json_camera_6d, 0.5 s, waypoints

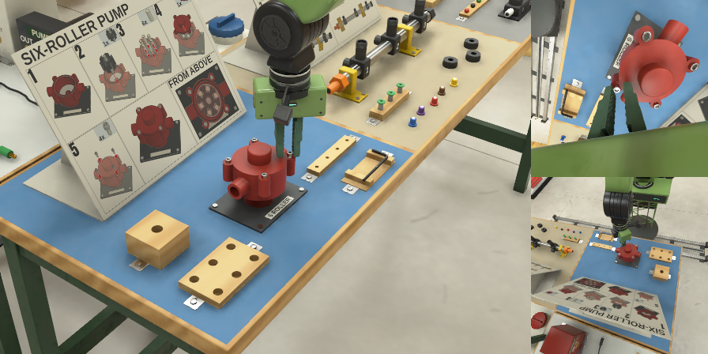R 37 -35 1255, 0 81 59, -99 6 -9, 15. Camera 795, 1 -81 -59
{"arm": {"position": [0.037, -0.035, 1.255], "rotation": [0.109, 0.586, -0.803, -0.994, 0.061, -0.090], "gripper": 0.015}}

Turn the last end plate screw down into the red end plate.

{"arm": {"position": [0.043, -0.037, 1.258], "rotation": [0.106, 0.586, -0.803, -0.994, 0.054, -0.093], "gripper": 0.015}}
